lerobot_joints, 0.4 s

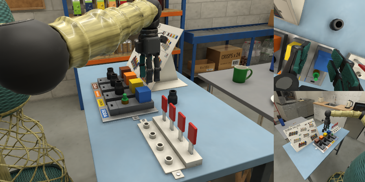R joints 98 59 88 112 -84 -93 48, 682 -285 123, 0 0 -100, 9 -100 0, 53. Torso joints 592. Base. Camera 445 -998 405, 23 88 -42, 96 -27 -4
{"j1.pos": 98.4, "j2.pos": 58.9, "j3.pos": 88.2, "j4.pos": 112.3, "j5.pos": -84.1, "j6.pos": -93.2, "j7.pos": 48.4, "grip.pos": 48, "t1.pos": 592.2, "forward.pos": 0.0, "left.pos": 0.0, "turn_left.pos": 0.0}

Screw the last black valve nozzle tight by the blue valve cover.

{"j1.pos": 96.3, "j2.pos": 56.9, "j3.pos": 88.4, "j4.pos": 105.3, "j5.pos": -86.1, "j6.pos": -92.4, "j7.pos": 0.7, "grip.pos": 48, "t1.pos": 592.5, "forward.pos": 0.0, "left.pos": 0.0, "turn_left.pos": 0.0}
